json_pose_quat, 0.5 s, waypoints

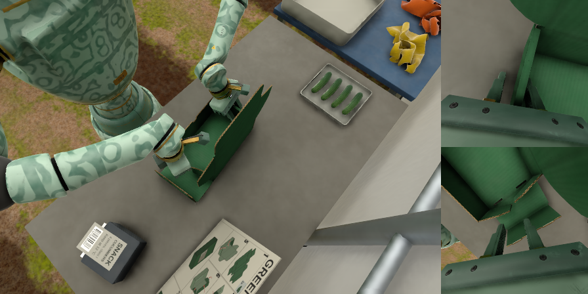R 494 -143 119, 0 0 -100, 90 -43 0, 35. L 529 136 25, 46 8 -89, 0 -100 -9, 34. Base. Camera 709 -260 813, -19 31 -93, 84 54 1
{"right": {"position": [0.494, -0.143, 0.119], "rotation": [0.000, -0.845, -0.534, 0.001], "gripper": 0.035}, "left": {"position": [0.529, 0.136, 0.025], "rotation": [0.041, -0.971, 0.010, -0.236], "gripper": 0.034}, "base": [0.000, 0.000, 0.000]}

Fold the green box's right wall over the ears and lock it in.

{"right": {"position": [0.496, -0.173, 0.121], "rotation": [0.001, -0.929, -0.371, 0.003], "gripper": 0.036}, "left": {"position": [0.532, 0.138, 0.013], "rotation": [0.047, -0.969, 0.009, -0.244]}, "base": [0.000, 0.000, 0.001]}
